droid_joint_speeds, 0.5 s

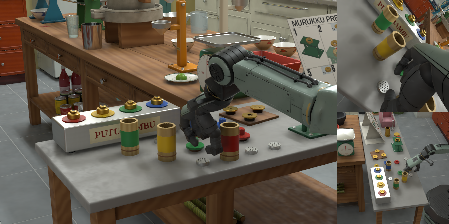R joints 10 -6 106 -14 -64 7, 523 -116 34, -5 -17 -98, 95 -31 0, 24, tips 22 27 129, 22 86 130, 8 53 90, -13 48 80. Torso joints 735. Camera -219 866 520, 62 -72 -30, -76 -65 -2

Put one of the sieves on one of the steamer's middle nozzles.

[0.00, -0.01, -0.15, -0.02, 0.16, 0.05, 0.80, 0.000, 0.000, 0.000, 0.000, 0.000, 0.000, 0.000, 0.000, 0.000, 0.000, 0.000, 0.000, 0.000]
